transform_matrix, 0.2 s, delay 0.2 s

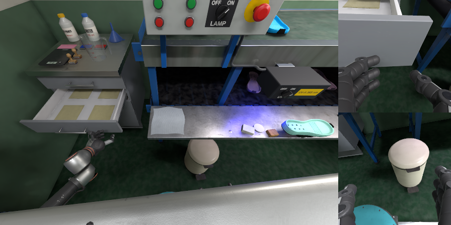R 170 -251 595, 80 3 -60, -5 -99 -12, 126, tips 0 -75 145, 23 74 147, 0 74 147, -23 74 147. L 518 343 630, 82 -20 -53, -23 -97 0, 50, tips 0 35 145, 23 -33 147, 0 -33 147, -23 -33 147. Base. Head -6 53. Camera 124 -7 1335, 60 -6 -79, -10 -100 0
right matrix: 0.602 -0.054 0.796 0.170 -0.129 -0.991 0.031 -0.251 0.788 -0.121 -0.604 0.595; gripper: 0.126; thumb: 0.000 -0.075 0.145; index: 0.023 0.074 0.147; middle: 0.000 0.074 0.147; ring: -0.023 0.074 0.147
left matrix: 0.519 -0.231 0.823 0.518 -0.120 -0.973 -0.197 0.343 0.846 0.003 -0.533 0.630; gripper: 0.050; thumb: 0.000 0.035 0.145; index: 0.023 -0.033 0.147; middle: 0.000 -0.033 0.147; ring: -0.023 -0.033 0.147
base: 0.000 0.000 0.000
head: -0.099 0.918

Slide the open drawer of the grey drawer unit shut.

left matrix: 0.518 -0.218 0.827 0.566 -0.119 -0.976 -0.182 0.339 0.847 -0.004 -0.531 0.631; thumb: 0.000 0.034 0.145
